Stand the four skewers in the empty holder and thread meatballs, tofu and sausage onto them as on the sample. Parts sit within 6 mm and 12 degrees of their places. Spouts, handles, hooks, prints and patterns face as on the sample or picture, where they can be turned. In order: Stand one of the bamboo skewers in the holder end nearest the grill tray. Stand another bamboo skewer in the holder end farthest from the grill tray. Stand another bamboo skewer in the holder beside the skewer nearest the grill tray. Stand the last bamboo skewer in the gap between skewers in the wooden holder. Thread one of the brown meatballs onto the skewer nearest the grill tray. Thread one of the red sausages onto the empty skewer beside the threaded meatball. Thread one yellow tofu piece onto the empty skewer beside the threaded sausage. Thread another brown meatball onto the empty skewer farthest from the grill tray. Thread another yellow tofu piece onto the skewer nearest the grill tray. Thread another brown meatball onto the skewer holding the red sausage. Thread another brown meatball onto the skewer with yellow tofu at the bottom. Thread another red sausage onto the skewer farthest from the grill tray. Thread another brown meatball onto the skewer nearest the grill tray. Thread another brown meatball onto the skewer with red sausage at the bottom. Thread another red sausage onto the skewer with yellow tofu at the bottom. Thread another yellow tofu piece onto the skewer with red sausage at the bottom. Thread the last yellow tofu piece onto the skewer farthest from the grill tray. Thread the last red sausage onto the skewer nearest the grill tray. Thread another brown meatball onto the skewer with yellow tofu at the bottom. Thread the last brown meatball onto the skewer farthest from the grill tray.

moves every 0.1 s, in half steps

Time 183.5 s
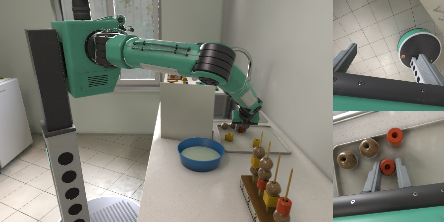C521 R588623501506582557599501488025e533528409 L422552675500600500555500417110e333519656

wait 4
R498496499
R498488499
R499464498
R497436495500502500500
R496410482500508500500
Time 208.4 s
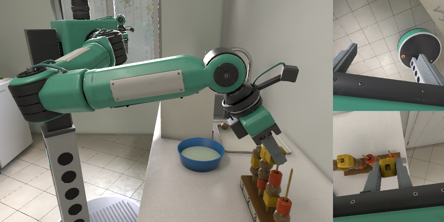C521 R558566352557582499498500400026e435536365 L422552675500600500555500417110e333518656

hold
hold
hold
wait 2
R498500501
hold
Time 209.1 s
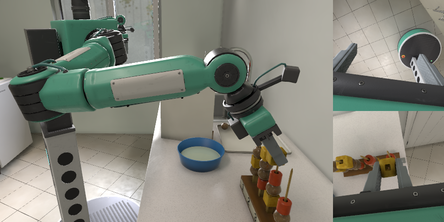C521 R558566351557582498496501400026e435535365 L422552675500600500555500417110e333518656

hold
hold
R513500499
R530502497
R538504498
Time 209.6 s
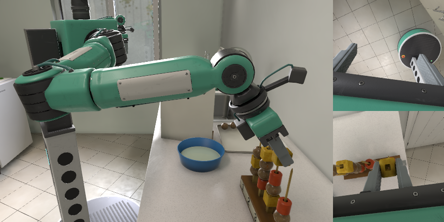C521 R562567351557582498496501400026e438535365 L422552675500600500555500417110e333518656

R534504497
R519508497499500498500
R504514499
R496516499
R496516499
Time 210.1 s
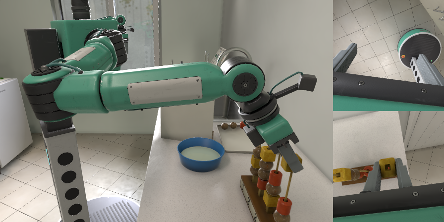C521 R566570351558582498496500400026e442535365 L422552675500600500555500417110e333518656

R496520499
R498522499e498510501
R498516499e504512501
hold
hold
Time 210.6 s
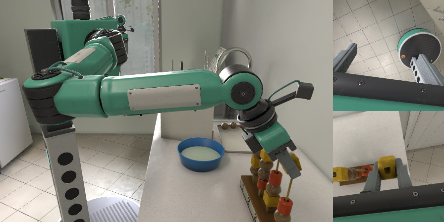C521 R566574351558582498496500400026e442537365 L422552675500600500555500417110e333518656

hold
hold
hold
R496486499
R494478498501500502500
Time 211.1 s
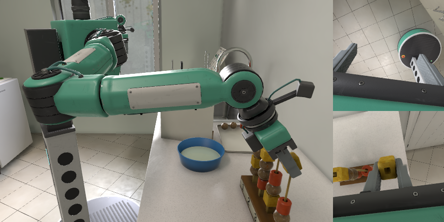C521 R566572351557582498496500400026e442536365 L422552675500600500555500417110e333518656

R492482500502500509500
R489490501500500516500
R485496502500500525500
R483496502502500532500
R484496500502500533500
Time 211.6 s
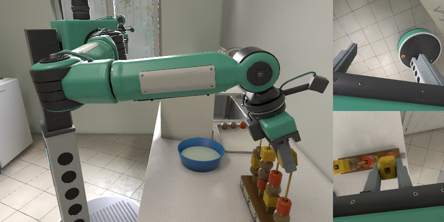C521 R562571351539592499496501400026e447529364 L422552675500600500555500417110e333518656

R483496502502500533500e546474500
R483498502501500529500
R485496500500500523500
R490498499501500513500
hold
